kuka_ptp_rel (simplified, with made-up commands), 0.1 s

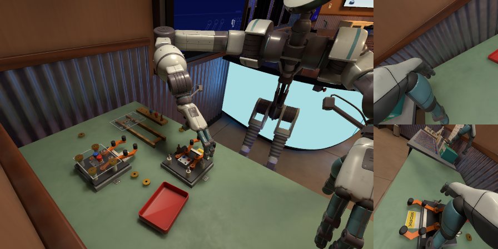R joints 113 65 -102 116 95 -45 -16, 627 -206 97, -1 -1 -100, 47 88 -2, 119, tips 21 -40 133, 30 157 132, 6 158 133. L joints 84 40 -42 102 45 -93 39, 811 220 240, 0 -1 -100, -100 0 0, 119, tips 21 14 152, 30 -130 154, 6 -130 154. Torso joints 482. Base. Camera 1167 80 600, -70 -43 -56, -55 84 4

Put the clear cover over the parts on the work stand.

R: PTP_REL {A1 0.98, A2 2.72, A3 -0.88, A4 0.34, A5 -1.40, A6 0.28, A7 2.56}
R: SET_thumb({thumb_x 0.0, thumb_y -2.1, thumb_z -1.9})
R: SET_index({index_x -0.1, index_y 1.9, index_z -0.7})
L: PTP_REL {A1 0.16, A2 -0.01, A3 0.06, A4 -0.06, A5 0.05, A6 -0.05, A7 -0.06}
SET_torso({t1 -1.0})
